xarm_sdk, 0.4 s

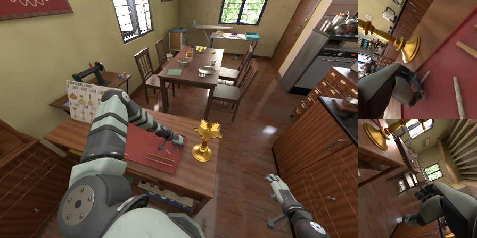R 466 -219 950, 43 -1 -90, 78 50 37, 52, tips 13 7 104, 18 71 105, 4 71 105, -11 72 102. L 474 274 853, 13 8 -99, -50 87 0, 0, tips 14 -31 90, 16 -45 91, 5 -37 63, -9 -34 56. Base. Head 33 46. Camera 121 42 1548, 58 38 -72, 54 -84 0
right.set_servo_cartesian([466.3, -218.7, 950.0, 158.0, 13.0, 117.5])
right.set_gripper_position(546)
right.move_thumb(12.7, 6.9, 104.4)
right.move_index(17.7, 71.3, 105.4)
right.move_middle(3.7, 71.3, 104.9)
right.move_ring(-10.7, 71.7, 102.4)
left.set_servo_cartesian([474.3, 274.3, 853.0, 179.8, 8.9, -150.1])
left.set_gripper_position(0)
left.move_thumb(14.1, -31.1, 90.5)
left.move_index(15.8, -45.2, 91.1)
left.move_middle(5.4, -37.0, 62.5)
left.move_ring(-8.5, -34.1, 55.8)
base.move(0.0, 0.0, 0.0)
head.move(32.6, 46.0)

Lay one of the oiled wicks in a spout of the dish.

right.set_servo_cartesian([466.7, -218.4, 950.0, 158.0, 13.1, 117.5])
right.set_gripper_position(545)
right.move_thumb(12.9, 7.0, 104.3)
right.move_index(17.7, 71.1, 104.9)
right.move_ring(-10.8, 71.2, 102.3)
left.set_servo_cartesian([472.3, 277.2, 851.6, 179.3, 8.7, -150.2])
left.set_gripper_position(5)
left.move_thumb(15.1, -34.2, 88.5)
left.move_index(16.7, -42.2, 89.2)
left.move_middle(5.4, -37.0, 59.5)
left.move_ring(-8.5, -34.1, 52.8)
base.move(-0.1, 0.2, 0.0)
